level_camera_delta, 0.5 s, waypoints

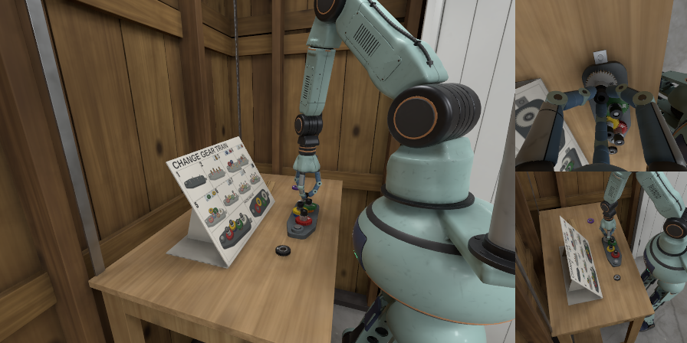R 171 338 829, 0 100 0, 50 0 -87, 18, tips 0 -16 146, 15 8 146, -14 9 146. Base. Camera 404, -1 29 96, 100 2 0

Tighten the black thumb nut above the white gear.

R500500500500499500510t500495500i504502500m495502500 B500500500
